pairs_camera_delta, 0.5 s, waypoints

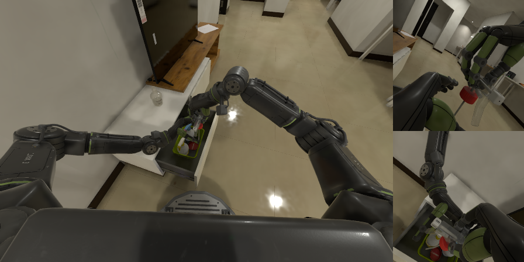R 9 -47 554, 0 57 82, -96 -23 16, 14, tips 16 30 125, 22 59 127, 4 60 125, -12 58 122, -27 55 109. L 9 -7 606, 97 19 17, -12 92 -36, 96, tips 15 12 123, 21 -106 124, 4 -107 126, -12 -107 122, -28 -104 102. Base. Camera 1139, 0 -57 -82

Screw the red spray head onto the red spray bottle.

R: position x=+0 y=+0 z=+0 grip=-14 thumb thumb_x=+0 thumb_y=+25 thumb_z=-9 index index_x=-2 index_y=-15 index_z=-6 middle middle_x=+0 middle_y=-3 middle_z=-1 ring ring_x=+0 ring_y=-4 ring_z=-2 little little_x=+0 little_y=+0 little_z=+0 | L: position x=-65 y=+3 z=+7 rotation rx=-2.2 ry=-4.1 rz=-5.1 thumb thumb_x=+0 thumb_y=+0 thumb_z=+1 index index_x=+0 index_y=+0 index_z=+1 middle middle_x=+0 middle_y=+0 middle_z=+0 ring ring_x=+0 ring_y=+0 ring_z=+0 | base forward=+0 left=+0 turn_left=+0.0
